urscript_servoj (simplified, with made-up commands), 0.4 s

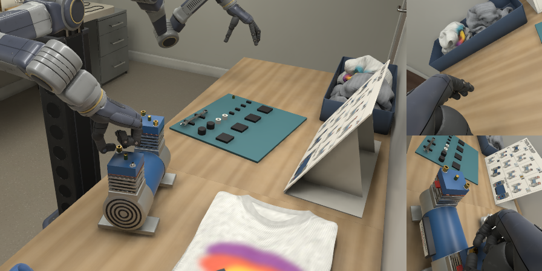R joints 84 86 -82 68 119 -87 -75, 428 -469 978, 0 0 -100, 50 86 0, 5, tips 19 33 105, 18 60 108, 7 44 71, -10 40 63, -22 39 56. L joints 93 47 -51 116 50 -98 5, 374 447 975, 0 0 -100, -97 -26 0, 96, tips 15 12 123, 21 -106 124, 4 -106 125, -13 -107 122, -28 -104 102. Torso joints 556. Base. Camera 858 -1070 1425, -33 81 -49, 91 40 5
right: servoj([1.4656, 1.5034, -1.4341, 1.1909, 2.0812, -1.5105, -1.3149])
right: rq_move(243)
right: set_thumb([0.019, 0.033, 0.105])
right: set_index([0.018, 0.060, 0.108])
right: set_middle([0.007, 0.044, 0.071])
right: set_ring([-0.010, 0.040, 0.063])
right: set_little([-0.022, 0.039, 0.056])
left: servoj([1.6188, 0.8152, -0.8965, 2.0215, 0.8652, -1.7106, 0.0839])
left: rq_move(0)
left: set_thumb([0.015, 0.012, 0.123])
left: set_index([0.021, -0.106, 0.124])
left: set_middle([0.004, -0.106, 0.125])
left: set_ring([-0.013, -0.107, 0.122])
left: set_little([-0.028, -0.104, 0.102])
set_torso([0.556])
set_base([0.000, 0.000, 0.0000])

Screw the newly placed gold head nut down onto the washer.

right: rq_move(255)
right: set_thumb([0.008, 0.036, 0.105])
right: set_index([0.027, 0.055, 0.107])
right: set_middle([0.007, 0.044, 0.070])
right: set_ring([-0.010, 0.040, 0.062])
